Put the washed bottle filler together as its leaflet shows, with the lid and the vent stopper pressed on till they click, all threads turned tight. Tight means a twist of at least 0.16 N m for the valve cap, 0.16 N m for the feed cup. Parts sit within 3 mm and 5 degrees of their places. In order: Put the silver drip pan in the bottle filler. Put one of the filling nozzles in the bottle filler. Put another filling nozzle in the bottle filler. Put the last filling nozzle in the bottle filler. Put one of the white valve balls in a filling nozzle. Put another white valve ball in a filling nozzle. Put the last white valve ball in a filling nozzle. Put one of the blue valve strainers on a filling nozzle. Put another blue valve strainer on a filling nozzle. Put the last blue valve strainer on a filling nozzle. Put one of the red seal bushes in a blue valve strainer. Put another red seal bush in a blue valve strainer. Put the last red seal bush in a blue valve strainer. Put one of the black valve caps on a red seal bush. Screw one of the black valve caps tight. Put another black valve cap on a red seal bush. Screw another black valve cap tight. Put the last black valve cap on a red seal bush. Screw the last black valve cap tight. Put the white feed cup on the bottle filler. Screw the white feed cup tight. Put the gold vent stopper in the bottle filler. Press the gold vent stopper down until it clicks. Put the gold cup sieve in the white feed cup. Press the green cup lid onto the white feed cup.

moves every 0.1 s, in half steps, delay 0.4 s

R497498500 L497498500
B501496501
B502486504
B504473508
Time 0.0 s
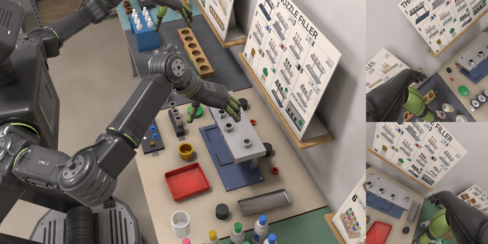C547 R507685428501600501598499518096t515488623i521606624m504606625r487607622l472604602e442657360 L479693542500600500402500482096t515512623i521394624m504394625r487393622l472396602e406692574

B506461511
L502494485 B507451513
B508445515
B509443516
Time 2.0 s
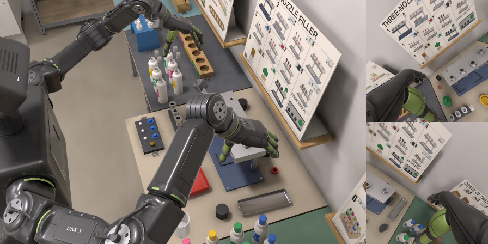C547 R526686397500600501596500527096t515488623i521606624m504606625r487607622l472604602e467657324 L487693508500600500404500473096t515512623i521394624m504394625r487393622l472396602e412692533

Li496500500m500547485r500538496l502520507
Li495500500m501554465r502562471l505552498
Lm502540454r502552451l507562471
Li498500500m502516465r503525452l505539452
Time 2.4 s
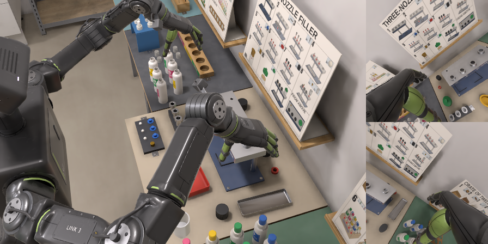C547 R526685397500600501596499527096t515488623i521606624m504606625r487607622l472604602e467657324 L487693508500600500404500473096t515512623i521394624m504398625r487395622l472396602e412692533

Ll502512464
Ll500499484
hold
L502504487503506500500t500489501i500511501l500500497
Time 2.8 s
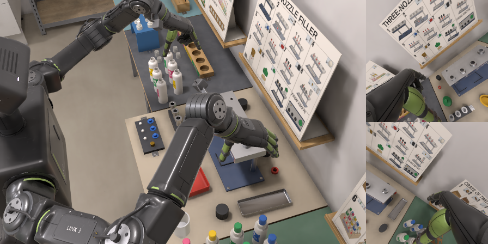C547 R526685397500600501596499527096t515488623i521606624m504606625r487607622l472604602e467657324 L487693508500600500404500473072t515512623i516396624m506455580r490460576l479462577e412692533

L509516465507514502500r500499499
L518530436513524502500t500486501i500513501
L526542412517534501500t500490501i500510501m500500499l501500499
L530550398518540500500t500495500i500504500m500501500l501500500
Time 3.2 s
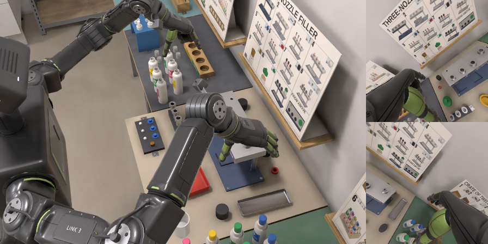C547 R526685397500600501596499527096t515488623i521606624m504606625r487607622l472604602e467657324 L487693506500600501403500476062t515506624i515402625m506456574r490460567l478461560e412693532

L530554395520542498500t500488500i500512500m500500499r500500499l500499499
L528552397520542498500t500501500i500499500m500500501r500501500l500499500
L528552397520542495500t500503500i500496500
L528554397519542494500r500500501l500500501
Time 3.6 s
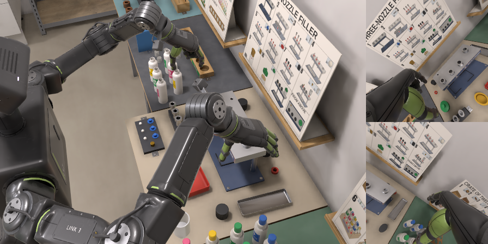C547 R526685397500600501596500527096t515488623i521606624m504606625r487607622l472604602e467657324 L493702491500599512400501497046t515495625i515412626m506456574r490460566l479461559e420696527

L528554400517542492500e538520455
L528554400518542490500e535518455
L527556401516542488500
L528560405516542488500
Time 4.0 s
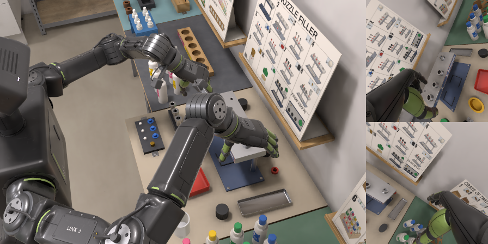C547 R526685397500600501596500527096t515488623i521606624m504606625r487607622l472604602e467657324 L500714469509596526404501528046t515495625i515411626m506456575r490460566l479460559e430701518

L533562408516540485500
L539568417515540484500
L541572426514540485500
L545578436512538484500
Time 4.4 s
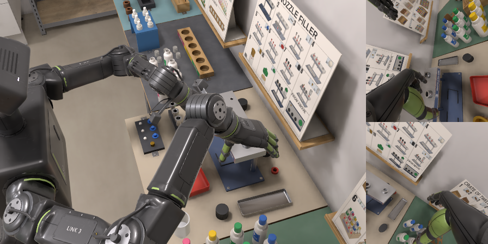C547 R526685397500600501596500527096t515488623i521606624m504606625r487607622l472604602e467657324 L507726448525591533418502557047t515496625i515410626m506456575r490460566l478461560e437706508

L549584443511536482500
L554588452511534482500
L556590458508532482500e507528459
L556592463507532481500
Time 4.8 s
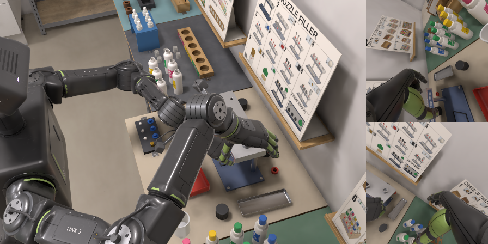C547 R526685396500600501596499527096t515488623i521606624m504606625r487607622l472604602e467657324 L517741431544583533438502578047t515496625i515410626m506456575r490460566l478461560e441713498

L557592468507532481500
L550580474505528485500
L539562481502520487500
L525534491501512489500
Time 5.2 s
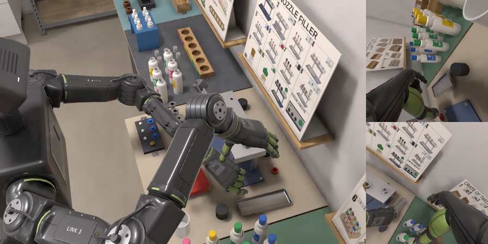C547 R526686397500600501596499527096t515488623i521606624m504606625r487607622l472604602e467657324 L530761420561574526459502591047t515496625i515410626m506456575r490460566l478461560e442719488

L510512499
hold
hold
hold
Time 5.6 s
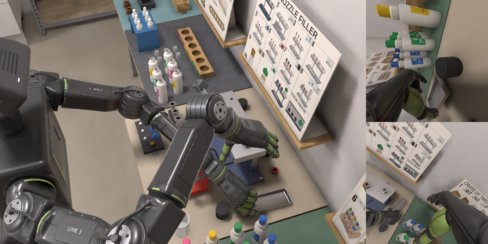C547 R526686396500600501596500527096t515488623i521606624m504606625r487607622l472604602e467657324 L539774415572567518474501597047t515496625i515410626m506456575r490460566l478461560e444722478

L497498503
hold
L496496504
hold
L494496503
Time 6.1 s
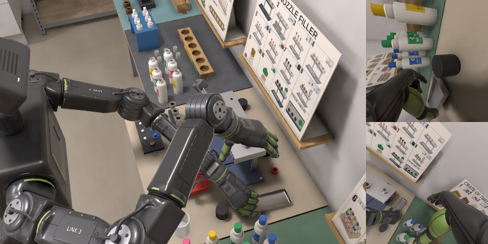C547 R526685397500600501596499527096t515488623i521606624m504606625r487607622l472604602e467657324 L540775415572567518474502597047t515496625i515410626m506456575r490460566l478461560e444722478

hold
hold
L505506503
L512514505
L518516505500502500500
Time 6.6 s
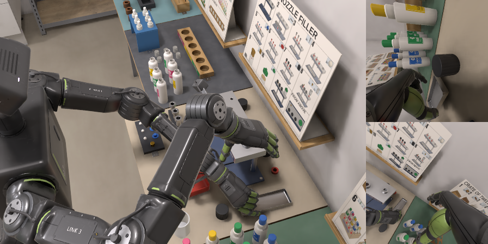C547 R526685397500600501596500527096t515488623i521606624m504606625r487607622l472604602e467657324 L539774415572567518474502597047t515496625i515410626m506456575r490460566l478461560e444723478

L518516508
L518514508e508494466
L515512508e506496468
L510506505e503498476
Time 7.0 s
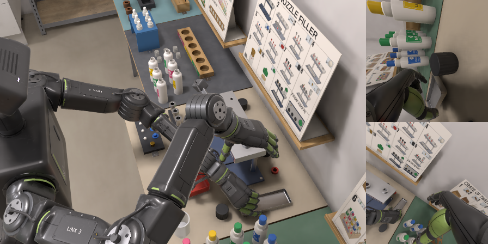C547 R526685397500600501596499527096t515488623i521606624m504606625r487607622l472604602e467657324 L541777416572567518475502597047t515496625i515410626m506456575r490460566l478461560e445721475

hold
hold
Lt500497500i500504500
hold
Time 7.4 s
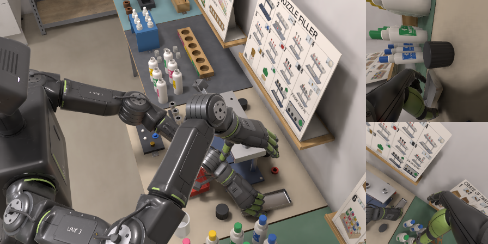C547 R526686397500600501596499527096t515488623i521606624m504606625r487607622l472604602e467657324 L546780417572567517475502597047t515496625i515410626m506456575r490460566l478461560e446720469

Lt500497500i500504500
Lt500497500i500504500
Li500504500
Lt500497500i499504500
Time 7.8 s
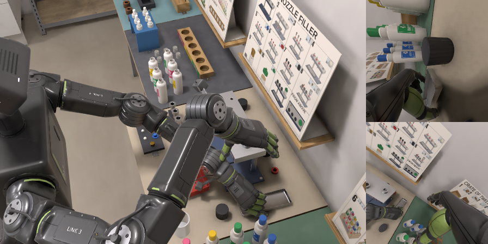C547 R526685397500600501596499527096t515488623i521606624m504606625r487607622l472604602e467657324 L546780417572567517475502597045t515494625i515413626m506456575r490460566l478461560e446720469

Lt500497500i499505500
hold
Lt500497500i500505500
Lt501501500i501501500
